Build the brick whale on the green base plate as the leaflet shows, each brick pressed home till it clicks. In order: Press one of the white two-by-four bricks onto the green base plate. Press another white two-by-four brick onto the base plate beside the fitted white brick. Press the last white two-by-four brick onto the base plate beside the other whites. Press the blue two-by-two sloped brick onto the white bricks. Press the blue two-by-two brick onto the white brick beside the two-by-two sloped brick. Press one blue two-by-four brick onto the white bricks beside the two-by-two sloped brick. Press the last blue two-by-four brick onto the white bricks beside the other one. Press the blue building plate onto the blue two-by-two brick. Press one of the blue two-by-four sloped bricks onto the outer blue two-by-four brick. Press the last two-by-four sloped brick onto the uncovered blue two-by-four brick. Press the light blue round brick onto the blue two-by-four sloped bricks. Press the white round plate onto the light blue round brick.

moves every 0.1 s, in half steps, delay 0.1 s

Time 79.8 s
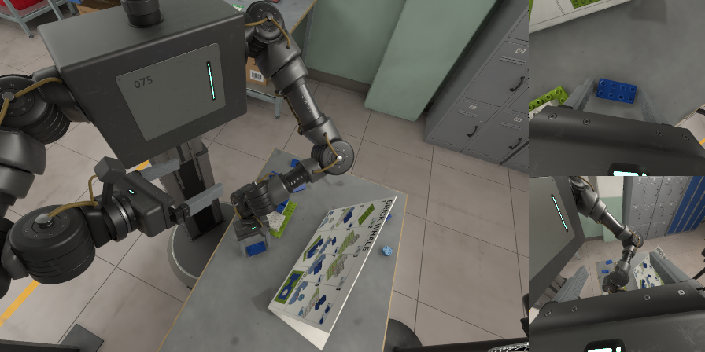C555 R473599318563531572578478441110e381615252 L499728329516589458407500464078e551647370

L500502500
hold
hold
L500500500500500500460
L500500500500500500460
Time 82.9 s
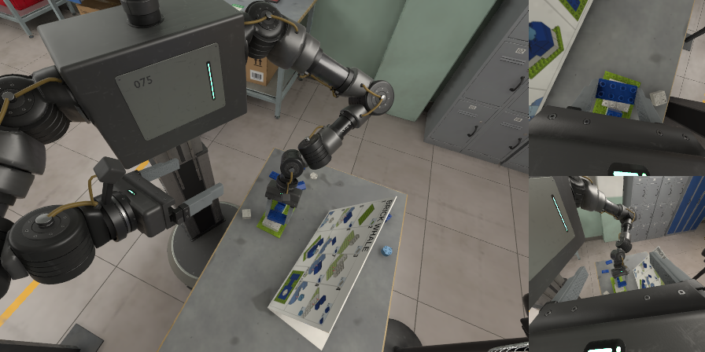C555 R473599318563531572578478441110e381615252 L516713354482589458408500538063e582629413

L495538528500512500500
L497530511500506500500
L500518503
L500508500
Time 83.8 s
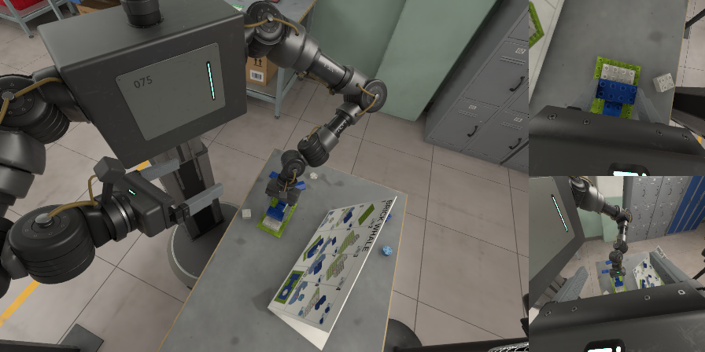C555 R473599318563531572578478441110e381615252 L515720359479589460411500546063e581633421

L503508503
L501506501
L500504500
hold
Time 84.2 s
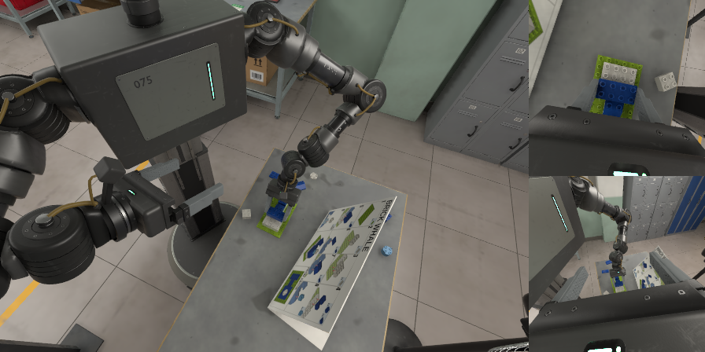C555 R473599318563531572578478441110e381615252 L516721360479589460411500546063e581633422

hold
L499508499
L499516499501498499500
L497524497
L498532496504500498500
L498528496
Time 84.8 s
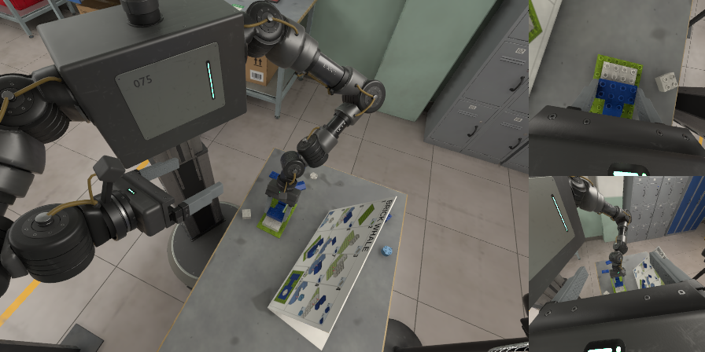C555 R473599319563531572578478442110e381615252 L516722360480589460411500545063e580634421

hold
L499518499503500500500
L500508500500500500500
L500500500
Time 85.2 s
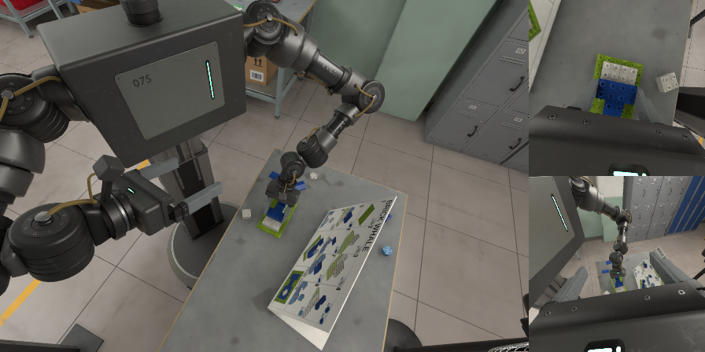C555 R473599319563531572578478442110e381615252 L516722359480589460411500545063e580634421

L501492501e506490497
hold
hold
L499498501
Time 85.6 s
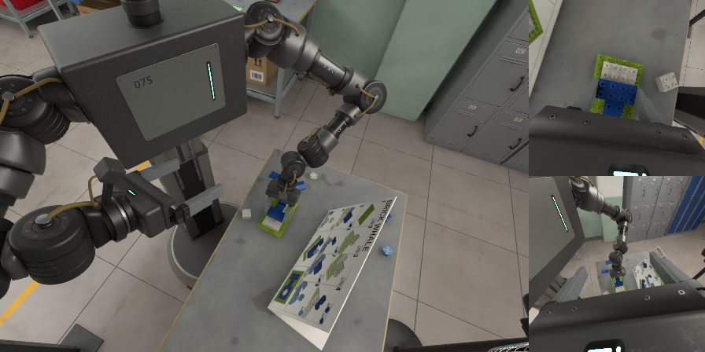C555 R473599318563531571578478441110e381615252 L516721359480589460411500545063e581633421

hold
hold
L500504500
L500508500499500501510
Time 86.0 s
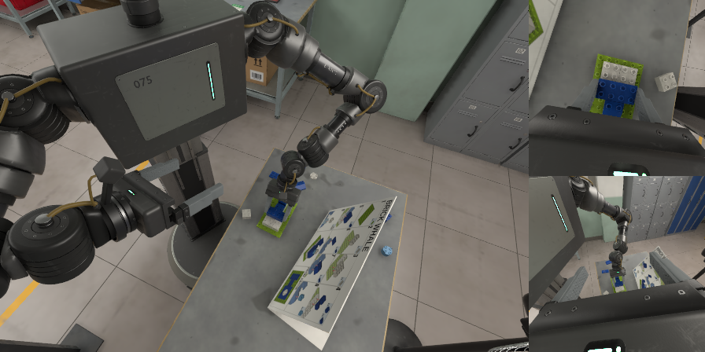C555 R473599318563531572578478441110e381615252 L516721360480589460411500545063e581633421

hold
L500502500500500500500
L500500500
hold
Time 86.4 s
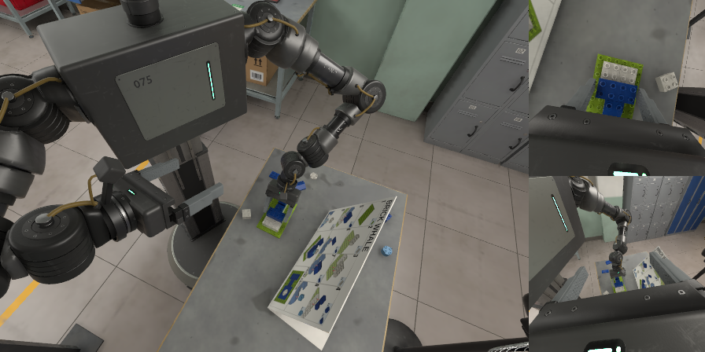C555 R473599318563531572578478441110e381615252 L516722360479589460411500545073e580634421

hold
L500492500
L500482500
L501466501
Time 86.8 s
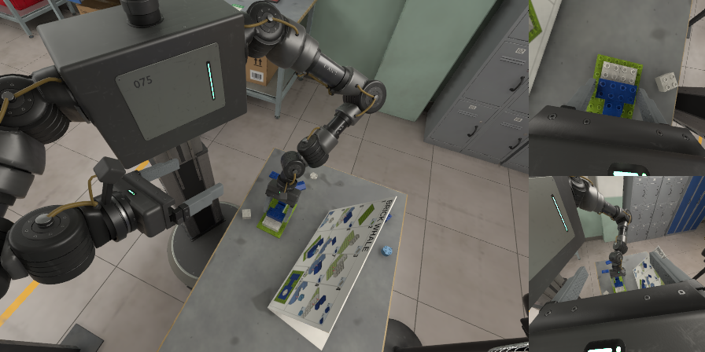C555 R473599318563531572578478441110e381615252 L516721360480589460411500545073e580633421

L503454503500500500505
L510452507500504500500
L523458514500506500500
L542472523501510499500
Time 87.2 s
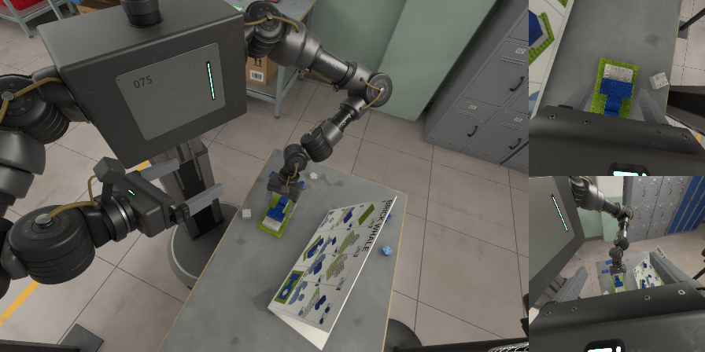C555 R473599318563531572578478441110e381615252 L517713361479589460412500547078e583628422

L557480533503514500500
L575486543503516500500
L589486549501520499500
L596488553501520499500e509434572
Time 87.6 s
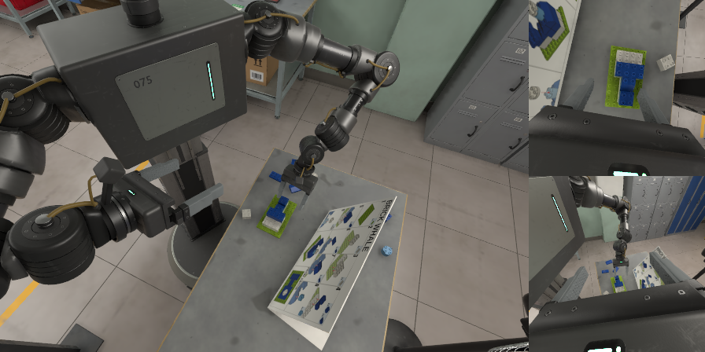C555 R473599318563531572578478441110e381615252 L530708368476590463416500555078e587618431

L602490553501520499500
L606492548501520499500
L609494543501520499500
L610498536504518498500
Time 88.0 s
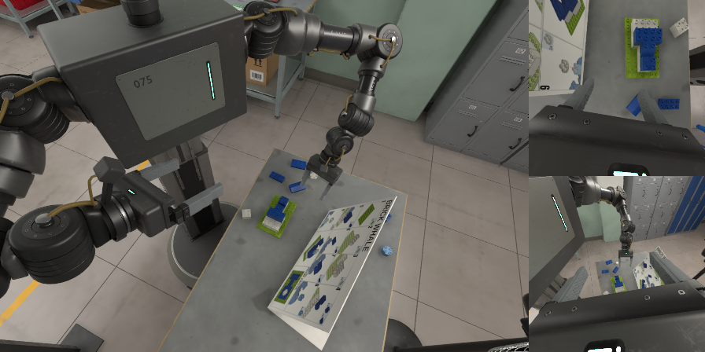C555 R473599318563531572578478441110e381615252 L551706378472590468425500567078e588606446

L612500530504516498500
L612502519503514497500
L613504511503514497500
L616508497503512497500e512496459
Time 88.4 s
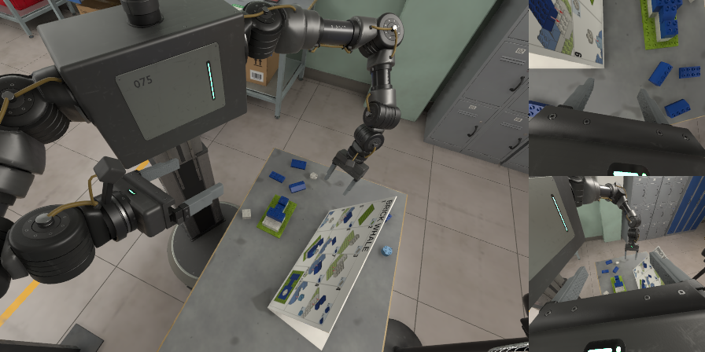C555 R473599318563531571578478441110e381615252 L573706384469591473433500575078e587601449

L616510486503508497500e514504442
L612514472503506497500e512510426
L608518462e511520411
L599530454503502497500e505530394
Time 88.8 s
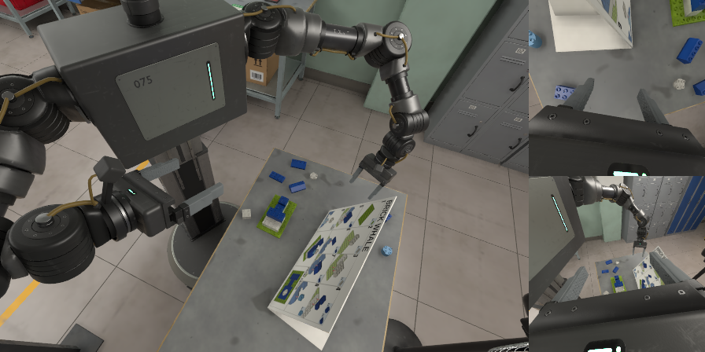C555 R473599318563531571578478441110e381615252 L597709380469592476438500578078e590602438

L589542450e496542380
L571552452e484550380
L554556461e475558390
L536544471501500496500e474552420
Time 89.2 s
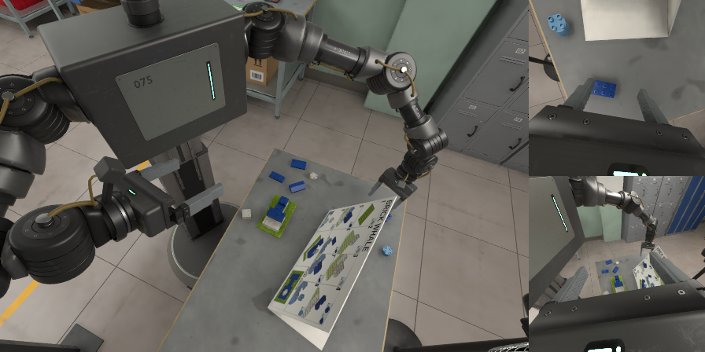C555 R473599318563531571578478441110e381615252 L613717371469592477438499579078e590610415

L522528482
L510514493
hold
L500502500
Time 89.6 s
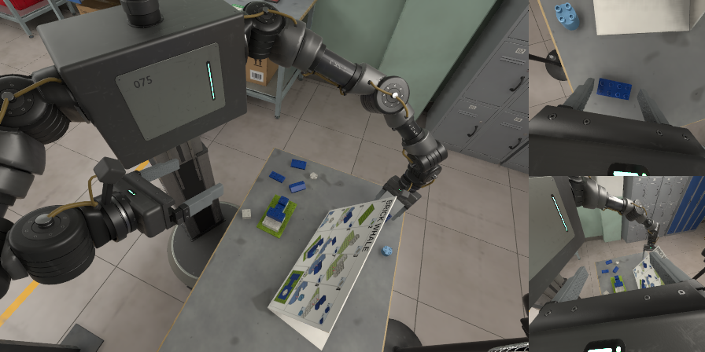C555 R473599318563531572578478441110e381615252 L618722368470593477438500579078e586618403

hold
hold
hold
L501512499500498500500
L503524497
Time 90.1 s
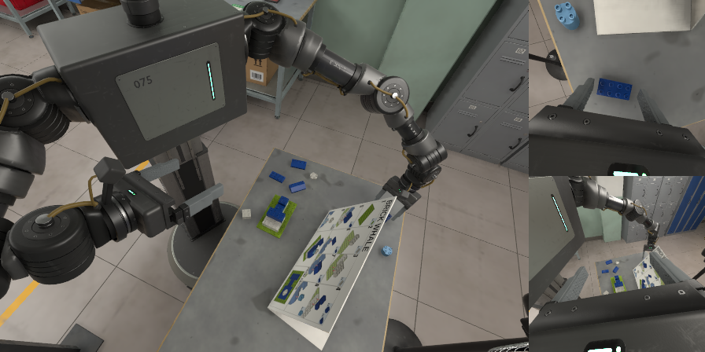C555 R473599318563531572578478441110e381615252 L618722368471593477438500579078e586619403

L501532499
L503528500
L500520500e487524493
L500512500e494510500
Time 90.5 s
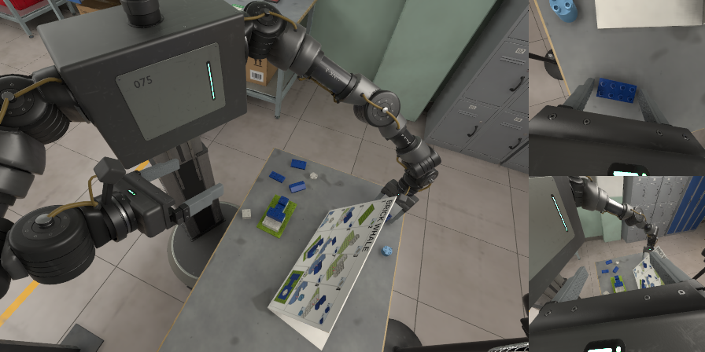C555 R473599318563531572578478441110e381615252 L618728367470593477438500578078e582626398

hold
L499502501
hold
L500500500500500500460
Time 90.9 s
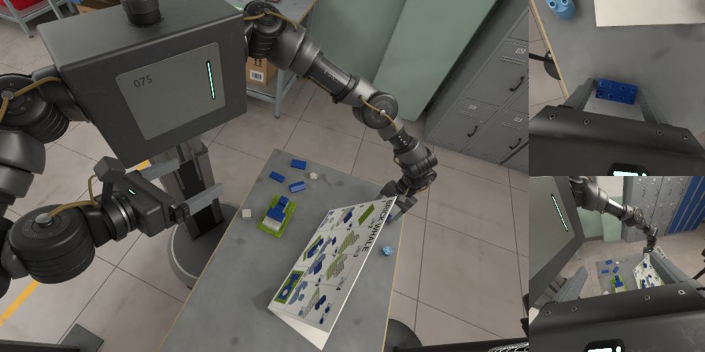C555 R473599318563531572578478441110e381615252 L618729367470593477438500578078e581627398

L501498499500500500460
L500500500500500500460
L500500500500500500460
L500500500500500500490
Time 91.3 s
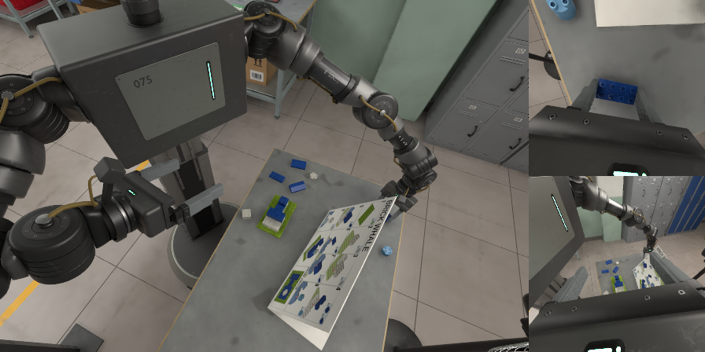C555 R473599318563531572578478441110e381615252 L618729367471593477438500578063e581627398

L500500500500500500490
L500500500500500500490
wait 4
L500492500
L499480501
L496460507
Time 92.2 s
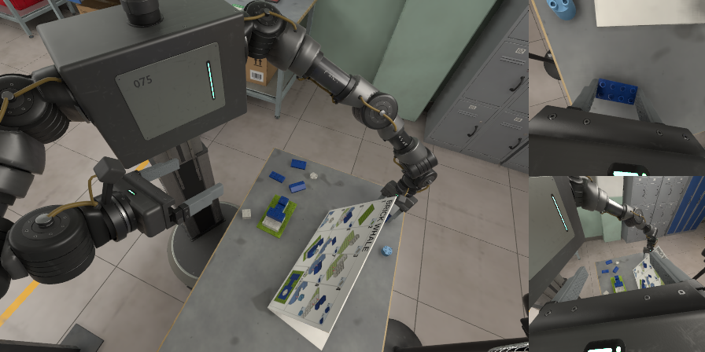C555 R473599318563531572578478441110e381615252 L618729367470593477438500578063e581626398

L486446517
L472438532499502501500
L456440544499504501500
L435450557500506503500
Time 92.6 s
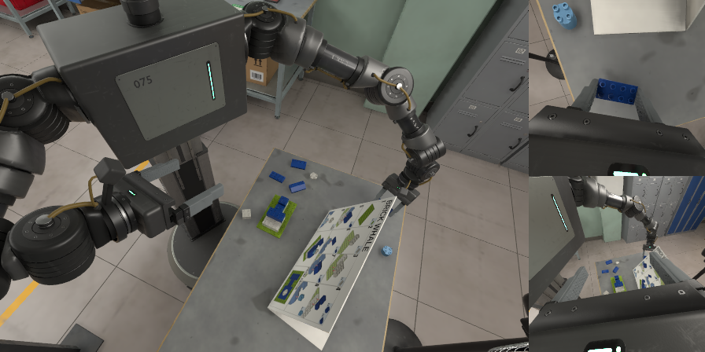C555 R473599318562531572578478441110e381615252 L616719370471593477438500578063e589612410

L417462561500506503500
L404472557500506503500
L396478545
L389480527499502501500
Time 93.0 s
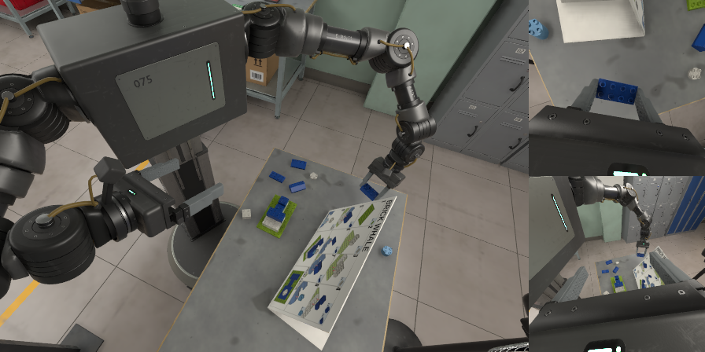C555 R473599318562531572578478442110e381615252 L600711382469593478441500581063e591601431

L386480510
L384482491500496503500
L386486474500492503500
L390492462501490501500
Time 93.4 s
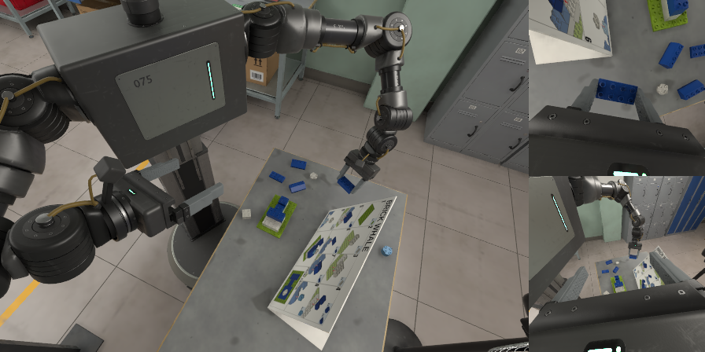C555 R473599318562531572578478442110e381615252 L578707384469592477441500580063e590598443

L391496455500488500500
L395500447500484500500
L397504446500482500500
L400508443500480500500e504536429
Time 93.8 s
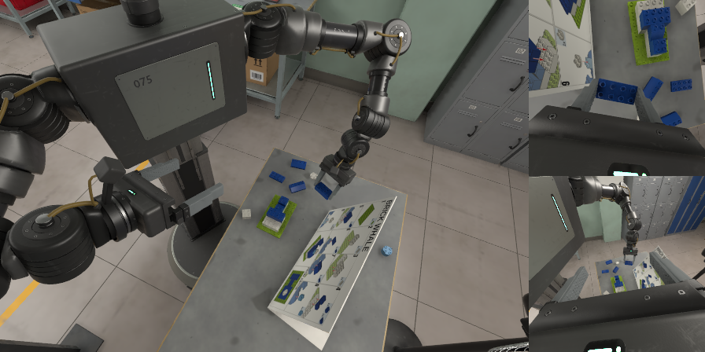C555 R473599318562531572578478441110e381615252 L556706376471593475434500575063e590602439

L398512442500478500500e499544417
L400516443500478500500e492552410
L400518446500476500500e484558404
L404520450500474500500e476560403
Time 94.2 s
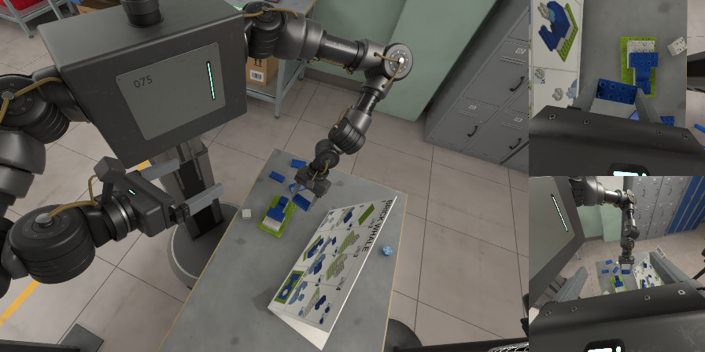C555 R473599318563531572578478441110e381615252 L535708364476593471423500564063e590611422

L410522455500476500500e468560406
L424524464500480500500e466556423
L443526473500484500500e468548444
L463532484500488500500e474540467
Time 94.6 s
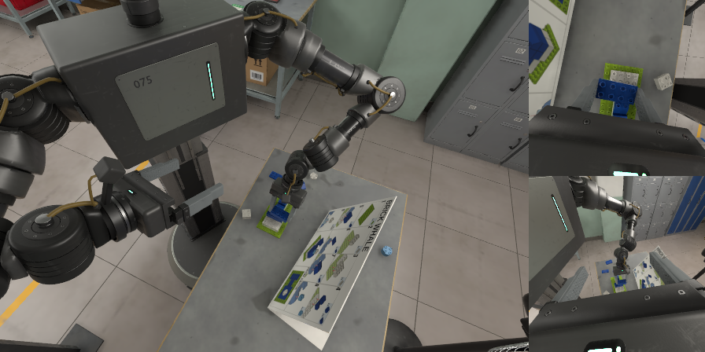C555 R473599318563531572578478441110e381615252 L517713354481593468414500551063e584623404

L480534492
L493528499500498500500
L499518499
L500508500
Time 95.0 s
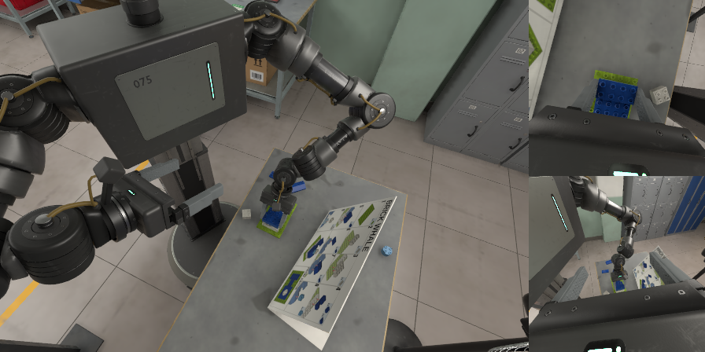C555 R473599318563531572578478441110e381615252 L512719352483593467411500546063e580629399

hold
hold
L501502501
L503506503499498499500
